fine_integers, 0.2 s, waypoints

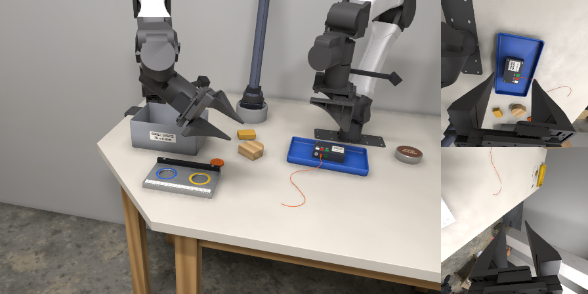R 427 8 165, 12 85 -51, -21 53 82, 40. L 197 261 112, 0 3 -100, 99 -12 0, 74. Camera 1067 108 483, -86 -16 -49, -21 98 4
42716,820,16510,-1883,25567,14172,3999,19744,26112,11166,-23379,-20739,-328,7434

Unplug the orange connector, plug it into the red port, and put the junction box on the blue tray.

done
